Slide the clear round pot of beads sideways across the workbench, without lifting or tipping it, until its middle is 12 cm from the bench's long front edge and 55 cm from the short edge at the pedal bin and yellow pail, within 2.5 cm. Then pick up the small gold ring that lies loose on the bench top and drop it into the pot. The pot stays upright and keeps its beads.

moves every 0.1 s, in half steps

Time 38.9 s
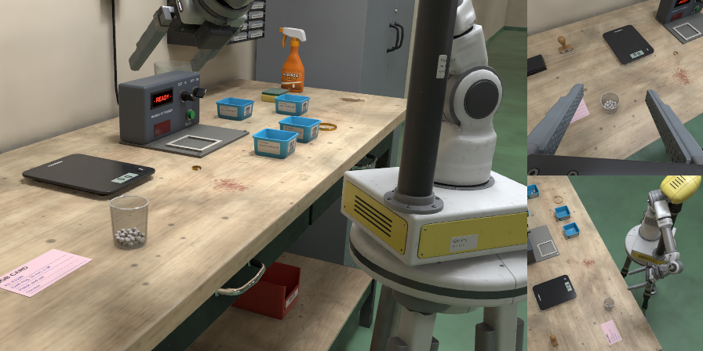C519 R468534462451561562581507558080e547467488

hold
R499514503500496500500
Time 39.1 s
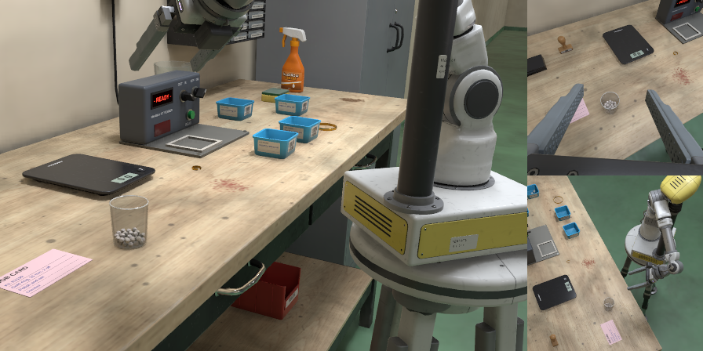C519 R468535462450561562581507558080e547467488

R497534508502488499500
R493564514502478499500
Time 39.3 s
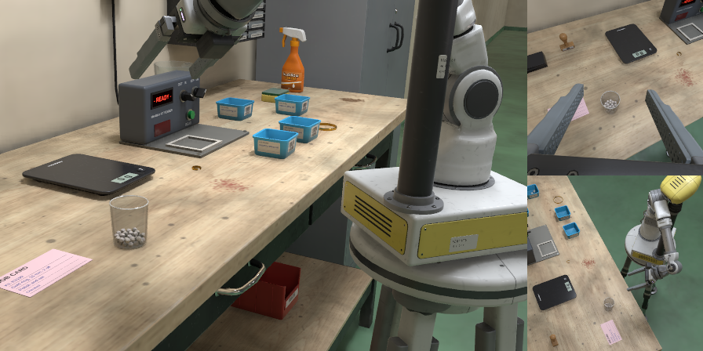C519 R467539463448561560578507562080e547467488

R491590519503470497500
R490608522503464497500
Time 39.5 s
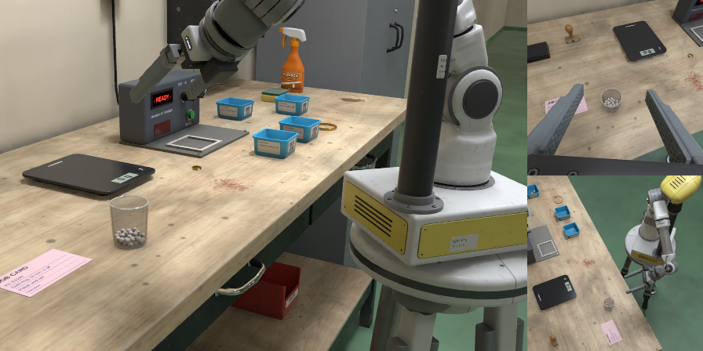C519 R466545465444561556573506568080e547466489

R490616522503462497500
R492618521503462497500
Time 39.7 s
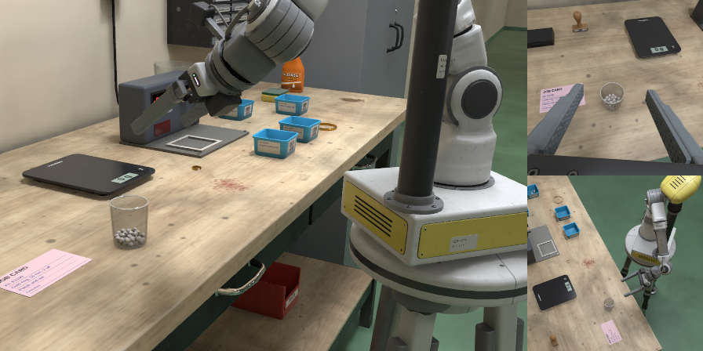C519 R465559467436560547562504578080e546467490

R492618521503462497500
R493618523503460497500
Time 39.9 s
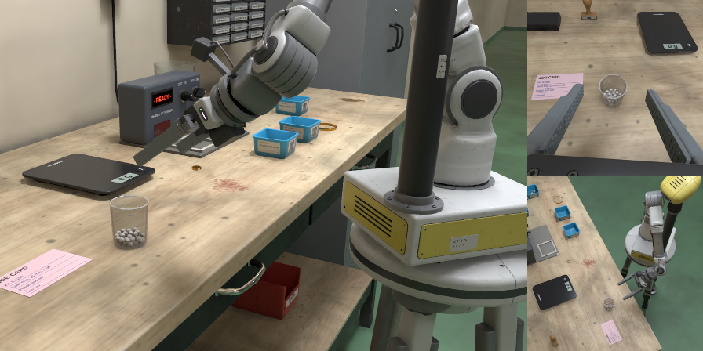C519 R464571470431561540552502586080e543468491

R496614520502462495500
R498598516500468496500
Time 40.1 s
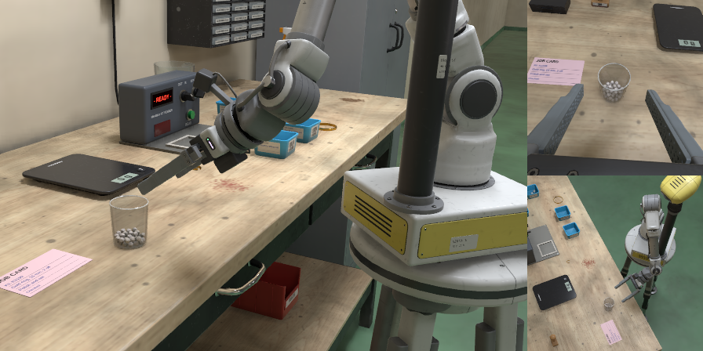C519 R464579471428561533543501590080e538471491

R499574512501476497500
R499542507500484500500
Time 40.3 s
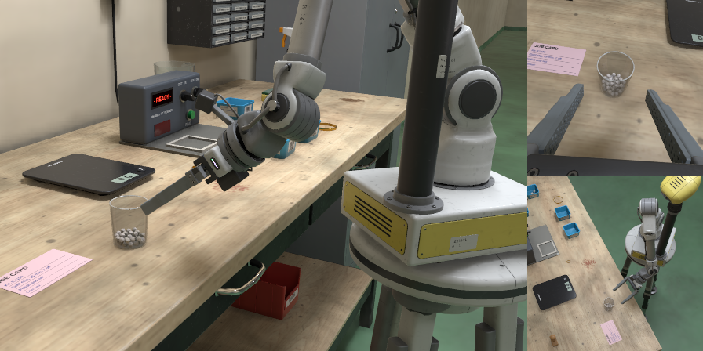C519 R464587472426562527535500594080e533474491

hold
hold
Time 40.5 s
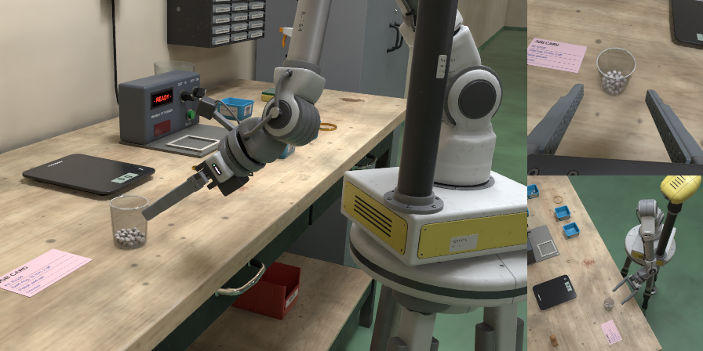C519 R464590473425562525532501595080e532475491

hold
hold
R498502501
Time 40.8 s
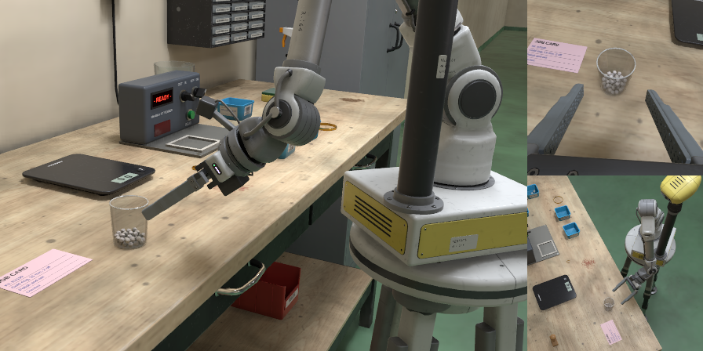C519 R464589473425562525532501595080e532475491

R485512505
R470524511502500499500
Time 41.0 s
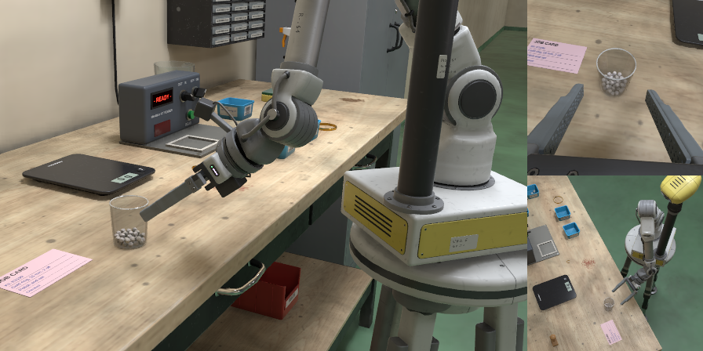C519 R462591473425562525532500595080e531475491

R451538518
R439546521
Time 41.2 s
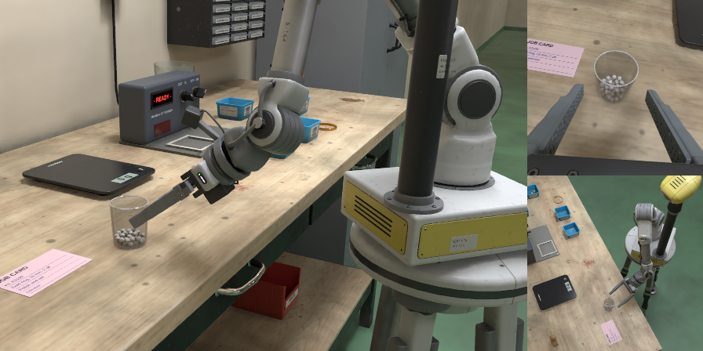C519 R458594475426562525532500595080e527478492

R437546520
R443542519
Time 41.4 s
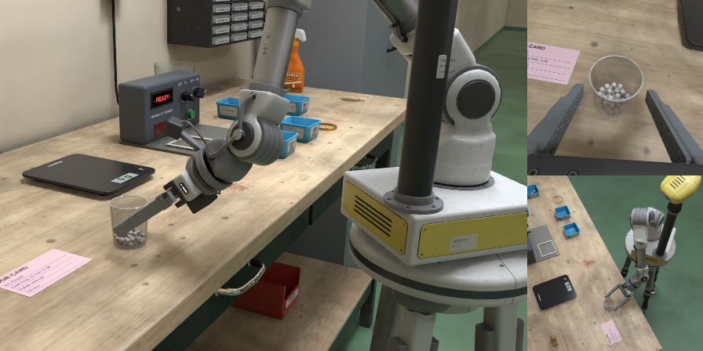C519 R451599477426562525532500595080e522483492

R457532513
R470524511
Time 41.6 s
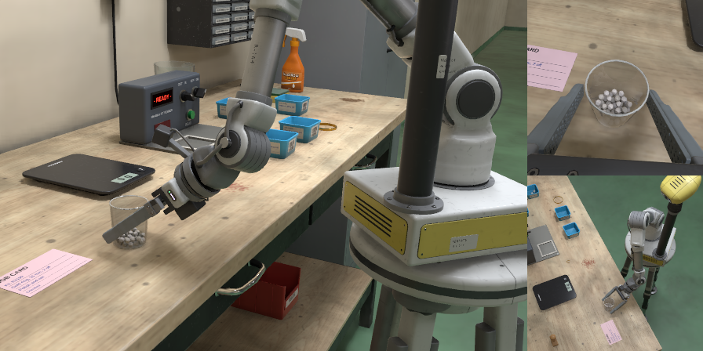C519 R447602478426562525532499595080e518486493

R483514506
hold
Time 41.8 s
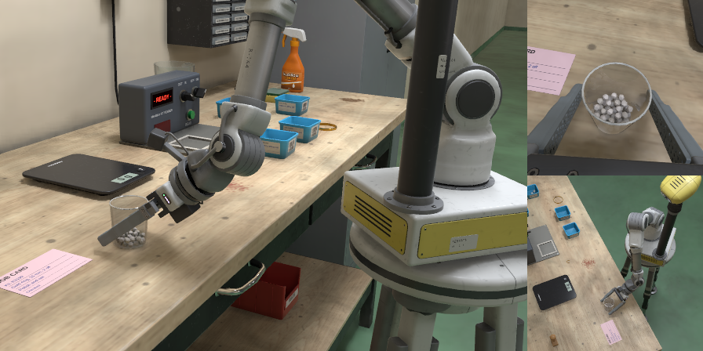C519 R445604479426562525532500595080e517488493

hold
hold
R500500500499500498474
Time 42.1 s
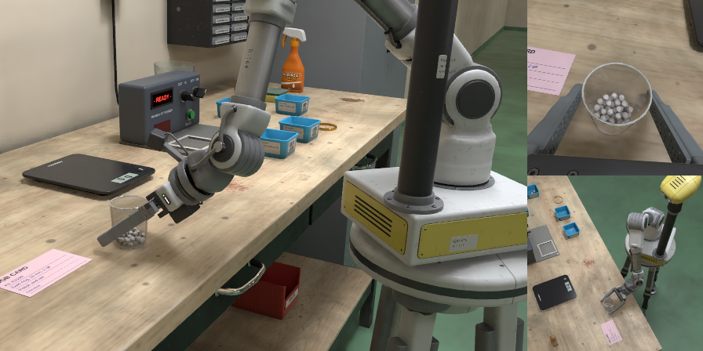C519 R445604479425562525532500595080e517488493

hold
hold
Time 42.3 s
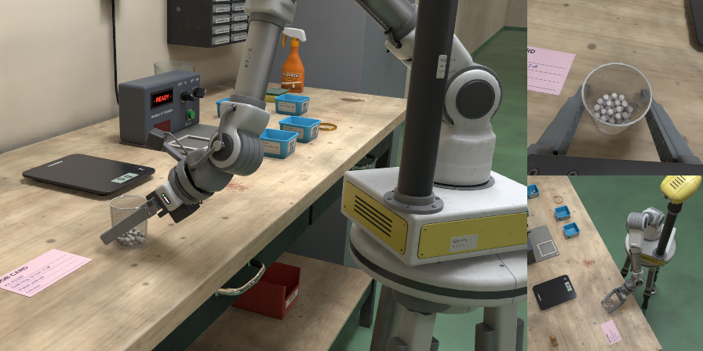C519 R445604479426562525532500595065e517488494

hold
R505500506
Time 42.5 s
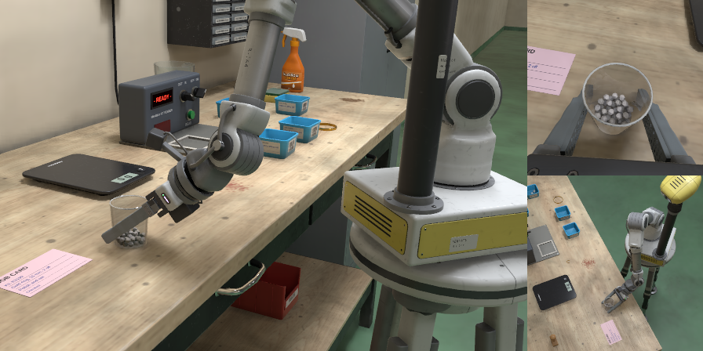C519 R445604479426562525532500595056e517488494

R513500518500504500497
R525500537500508500500
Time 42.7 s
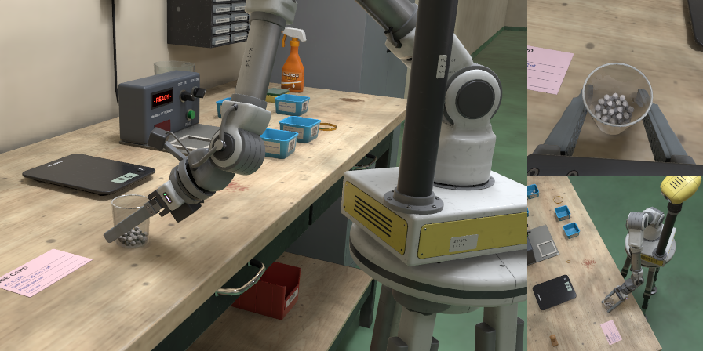C519 R446604480426562525532500595056e517487494

R537500552500514500500
R544500563500516500500
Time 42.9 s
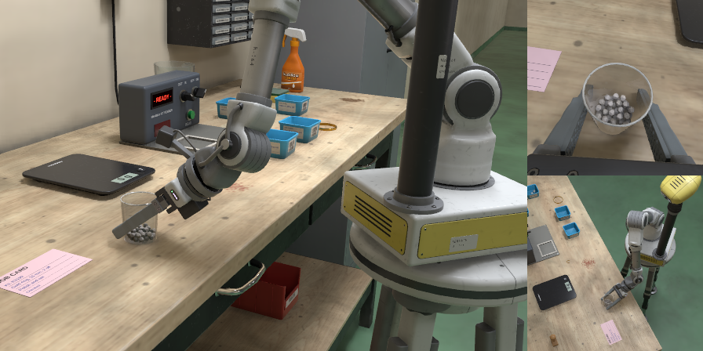C519 R448604483427562527535500594056e518486495

R548500568500518500500
R550500572502518499500
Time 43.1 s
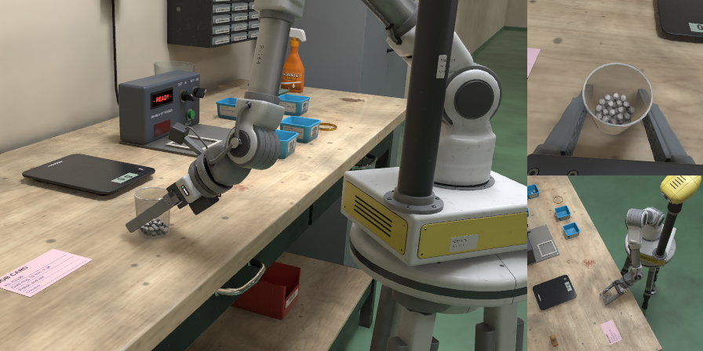C519 R454604491429562532541500591056e519485497

R550500572502518499500
R550500572500518500500
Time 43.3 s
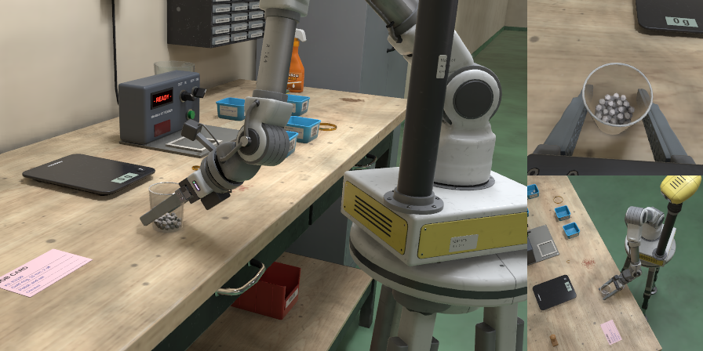C519 R459604498431562537547499588056e520484499

R550500572500518500500
R550500572500518500500
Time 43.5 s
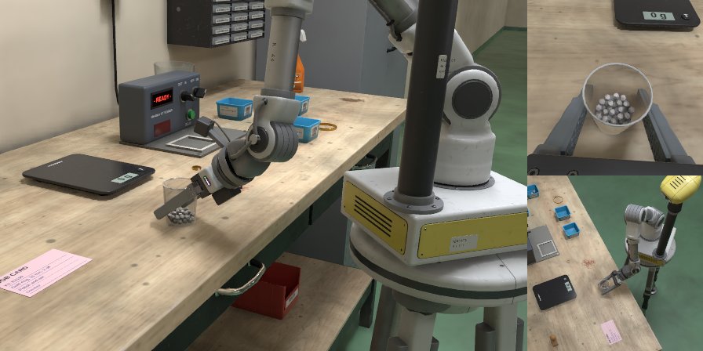C519 R464604505433562541552500585056e521482501

R550500572502518499500
R548500568500516500500
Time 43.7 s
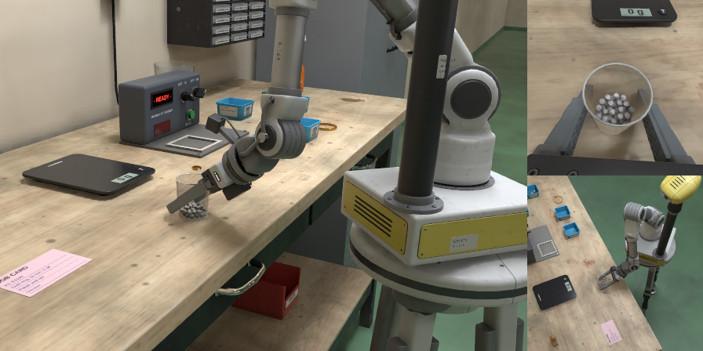C519 R469604513436562545557500582056e522482504

R544500563500516500500
R539500557500514500500
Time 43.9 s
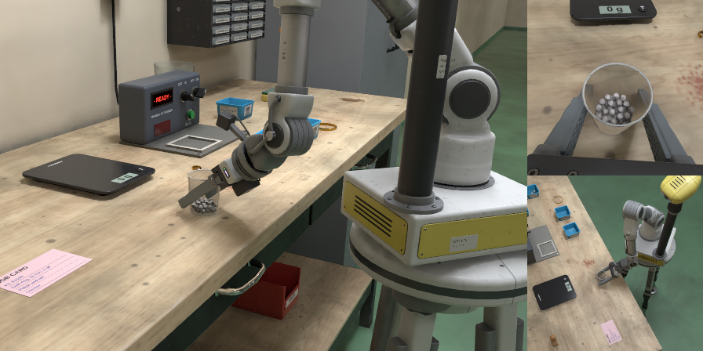C519 R472604517438562547560500580056e523481506

R530500541502510499500
R518500525502506499500
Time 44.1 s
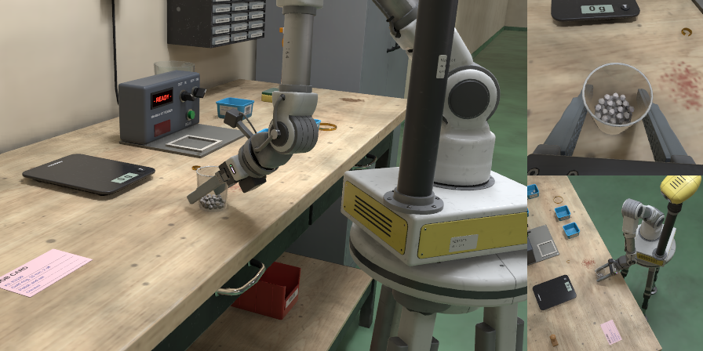C519 R476603523440562550564499577056e523480507

R509502509500504500500
hold
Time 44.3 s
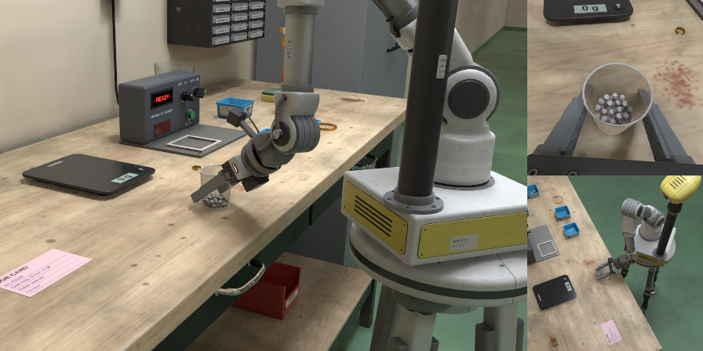C519 R477604525441562551565499576056e523480508

hold
R500500500
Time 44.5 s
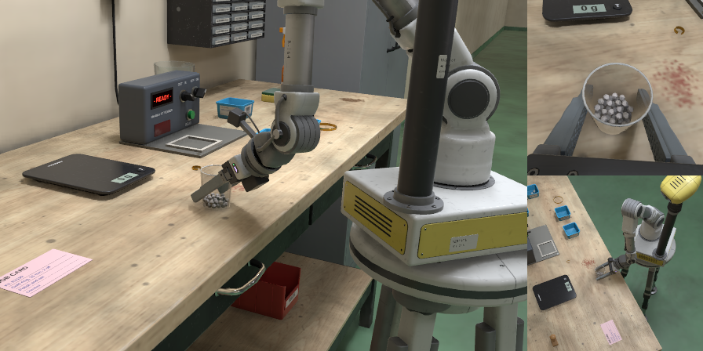C519 R477604525441562551565500576056e523480508

R500500500500500500524
hold
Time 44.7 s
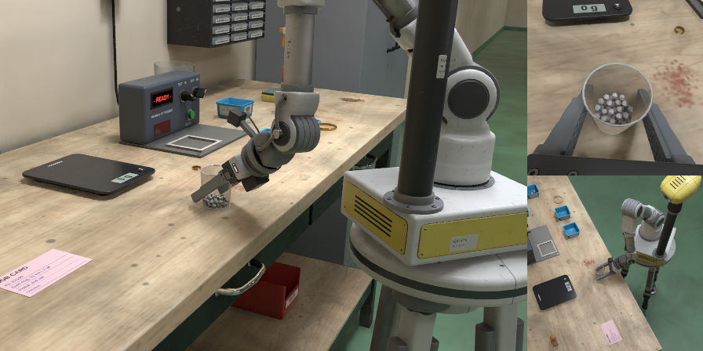C519 R477604525441562551565500576060e523480508

hold
hold
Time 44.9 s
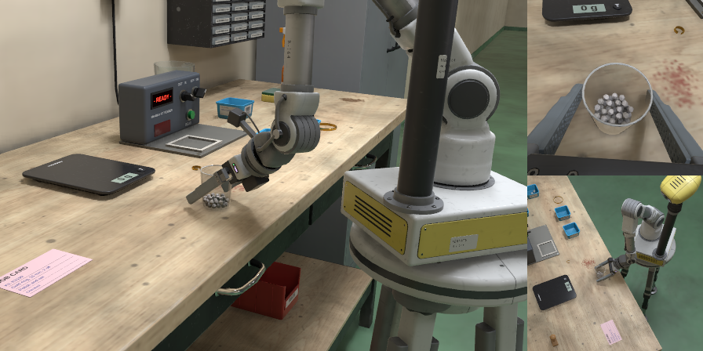C519 R477604525441562551565500576080e523480508

R500492500
R500472500
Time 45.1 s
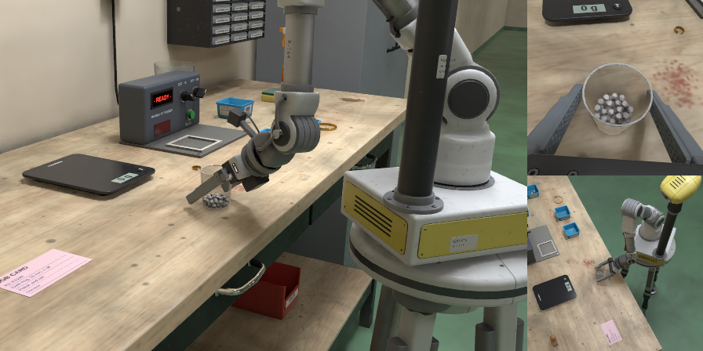C519 R477603525441562551565500576080e523480508

R499446503
R497418512
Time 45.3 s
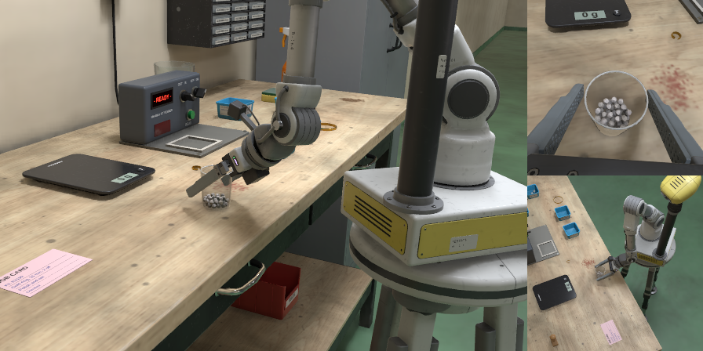C519 R477599525441562551565499576080e528476508

R493410532501502502493
R486428566
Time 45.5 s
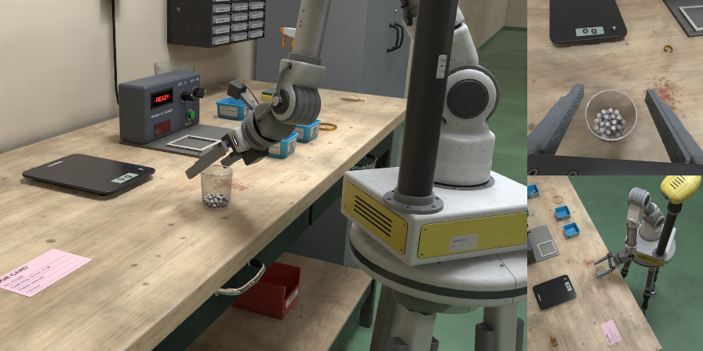C519 R477590527441562552565500576074e538469508

R479460595503504501490
R476492612
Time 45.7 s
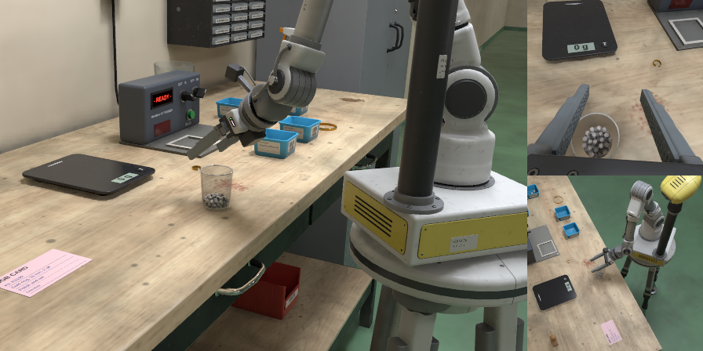C519 R475585536441561553566500575064e543467511

R475510615503502501491e481514546
R476520616501502502500e472522550
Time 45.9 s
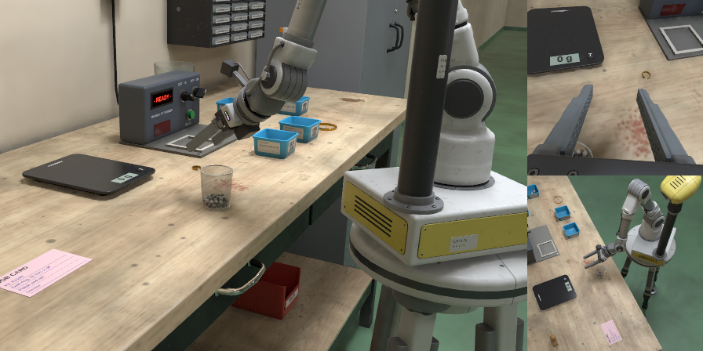C519 R472586547441561553567499574055e542468516

R476526616502504504491
R477534614
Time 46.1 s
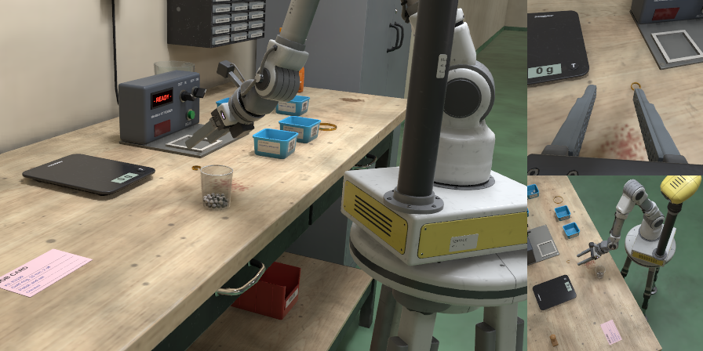C519 R470588558442560554568499574046e539470521

R479544599501502502500
R484558575501502502500
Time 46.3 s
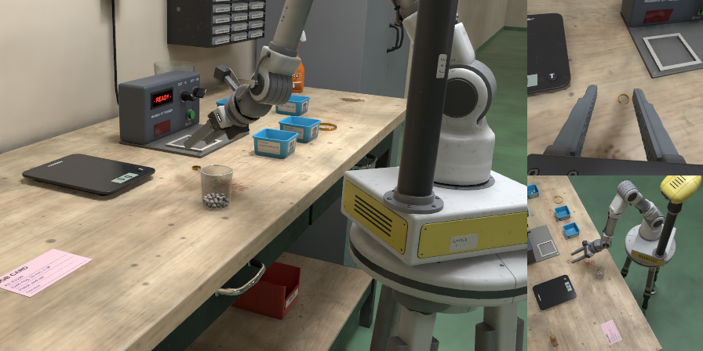C519 R467592568442560555568500573046e535474528

R490564551
R496558524
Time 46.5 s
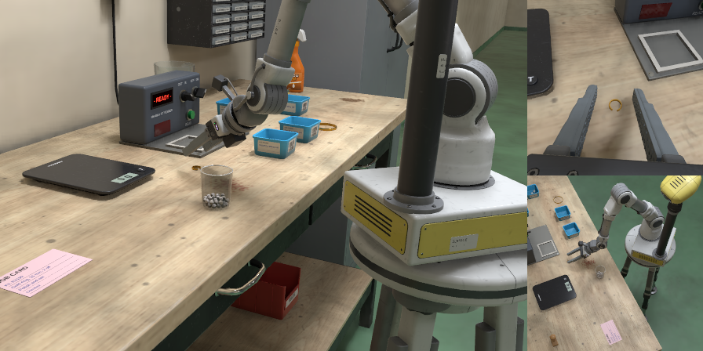C519 R466598574442559556569500572046e530480533

R499540507
R500520500
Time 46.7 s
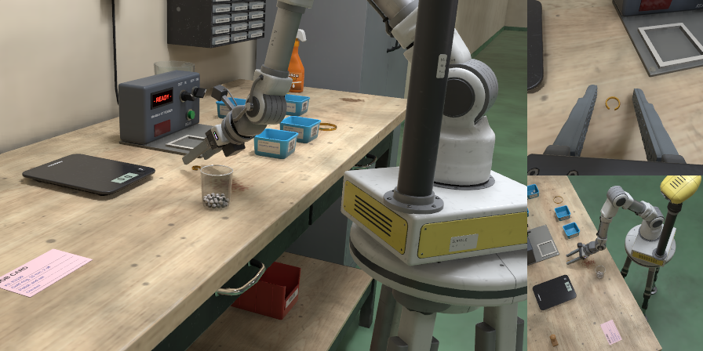C519 R466602575442559556569500573046e527483536

hold
R500500500
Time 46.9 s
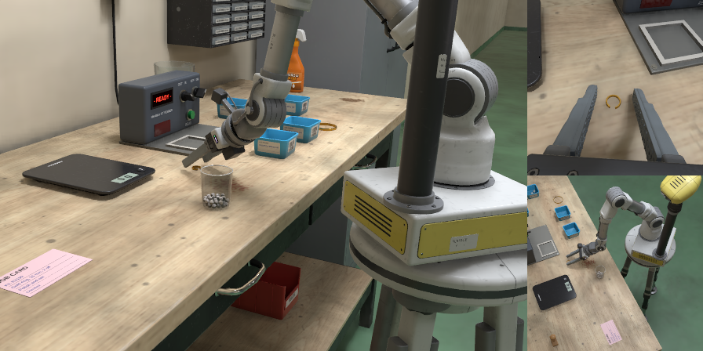C519 R466604575442559556569500573046e527484536

hold
R500500500500500500495
R500504500
